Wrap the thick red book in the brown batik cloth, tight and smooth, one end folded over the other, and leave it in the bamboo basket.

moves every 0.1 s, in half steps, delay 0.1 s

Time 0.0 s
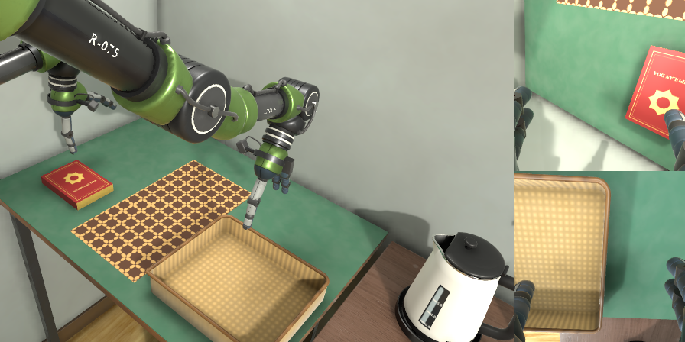C536 R521659438500600500551500586126t500425646i512574647m488574647e481573388 L411659500524588541455548424126t500575645i512426647m488426647e362598416

R498498497 L499498498
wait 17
R496496498t500501500i500499500m500499500 L499498498500502500500
R492500506506492501500t500509500i500491500m500491500 L504498495503510498500
R486502515512484504500t500512500i500488500m500488500 L509494492504520495500
R477508526525468507500t500511500i500489500m500489500 L519492485507536493500
R466510535533456509500t500510499i500490499m500490499 L526488477510550490500
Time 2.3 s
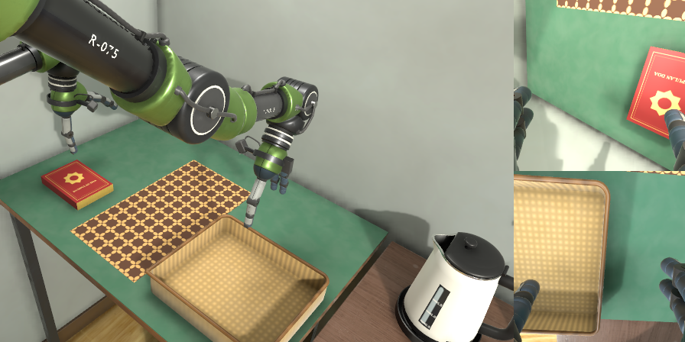C536 R520659439499600502548499588116t500433646i512566647m488566647e481573387 L412658500527587541453549427126t500575645i512426647m488426647e361598415

R456510538537444511500t500511500i500489500m500489500 L530486470513562491500
R450506540538438510500t500511500i500489500m500489500 L529482465515570490500
R446502535540434509500t500512500i500488500m500488500 L528482459516574491500
R444498531539434507500t500504500i500497500m500497500 L524482457517574493500
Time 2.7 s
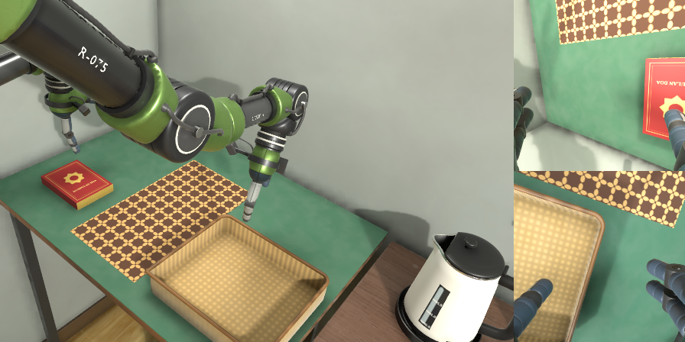C536 R514661446491598519523483596090t500446646i512553647m488553647e476580383 L417656496543583535436555447126t500575645i512426647m488426647e359600411

R443494523538432505500t500514500i500489500m500489500 L518484451517574496500
R443490515534430503500t500501500i500499500m500499500 L514482449518574497500
R442488508532428500500t500512499i500490499m500490499 L507484447517574500500
R442486501530428498500t500497500i500501500m500501500 L502484447518574502500
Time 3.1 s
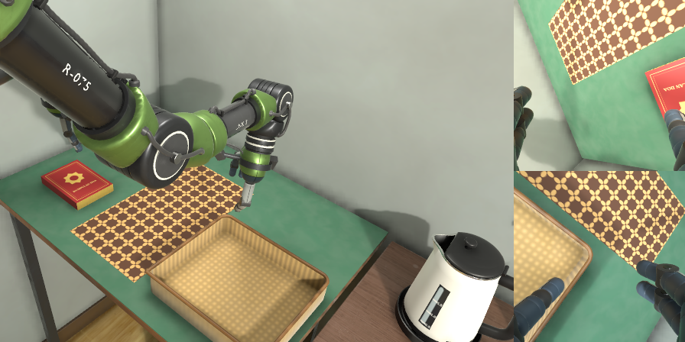C536 R505660451477592533488464592069t500457646i512543647m488543647e469587377 L421654489557579521423561482126t500575645i512426647m488426647e357601406

R442484494528428498500 L495486447518574505500
R442482487527428496500t500495500 L491486448519574506500
R445480480524426493500 L484488448520574508500
R446480474523426491500 L479488449521572510500
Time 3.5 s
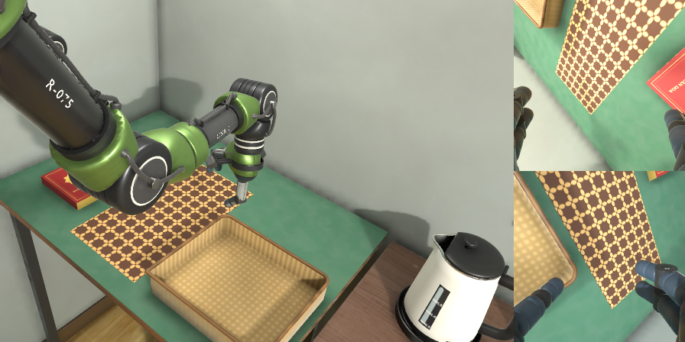C536 R496658451464586535453451573071t500455646i512544647m488544647e463592370 L421651480561579504422559521126t500575645i512426647m488426647e354602401

R451478468521426488500 L475490449521572512500
R453478464520426486500 L470490453522572514500
R459476458517426483500 L465490456521572517500
R461476454516426481500 L460490460522570518500
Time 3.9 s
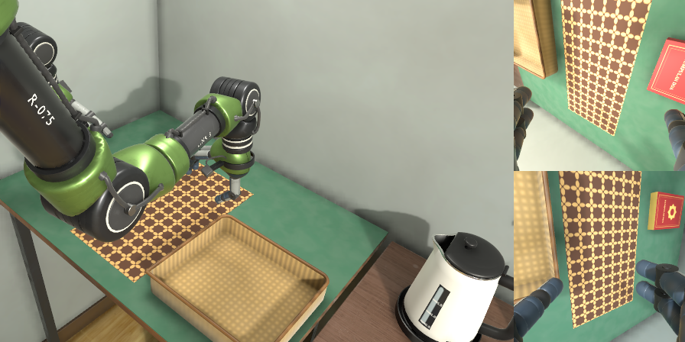C536 R487655447456585529426447542072t500455646i512544647m488544647e457597362 L417650472555583490435550557126t500575645i512426647m488426647e350603395

R466474451514426478500 L456488465522570521500
R470472450513428476500 L451488468523568523500
R476470448511428473500 L450488474524568525500
R481468448510430472500 L446488479525568526500
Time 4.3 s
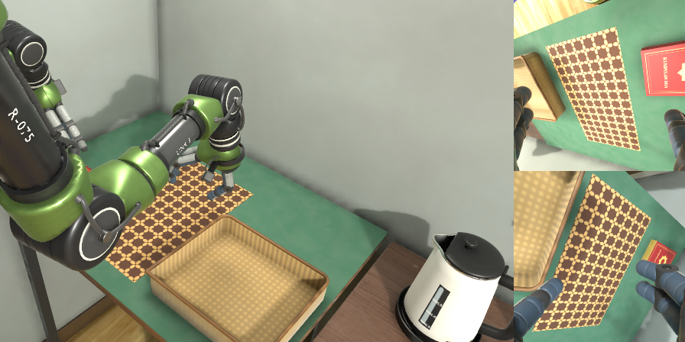C536 R482651439456588518411455504072t500455646i512544647m488544647e451601353 L410648466540590482458536584126t500575645i512426647m488426647e347604390

R486466444509430467500 L445484484525566529500
R490462444508430465500 L443480488526566531500
R496458445507432464500 L442476494527564532500
R500454447505434462500 L442474497527562532500
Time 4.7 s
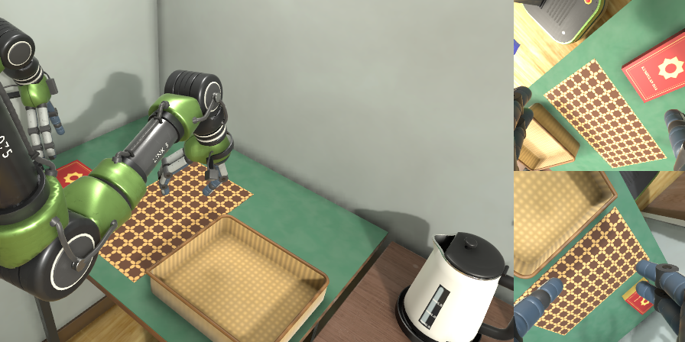C536 R479646431467594507410471466072t500455646i512544647m488544647e446603343 L401646463519597484488519598126t500575645i512426647m488426647e344604385

R505450448504436461500 L443472503526560533500
R508450451503442459500 L446470506526554533500
R506454459502452464500 L454472507522546528500
R506464469501464473500 L465478505516534523500
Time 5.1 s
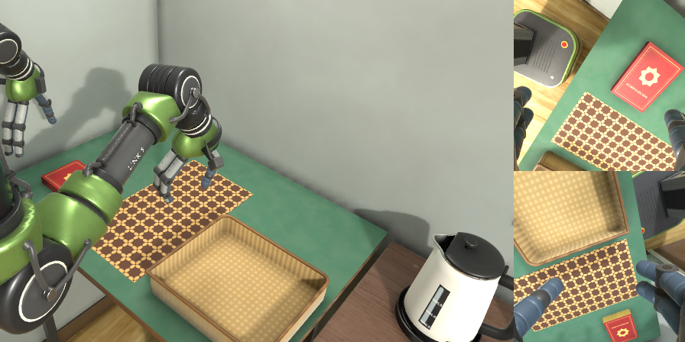C536 R480638422487599501424491435072t500455646i512544647m488544647e441604333 L392642464497600496520505598126t500575645i512426647m488426647e340603381

R504476481499478484500 L479486505510520515500
hold
hold
hold
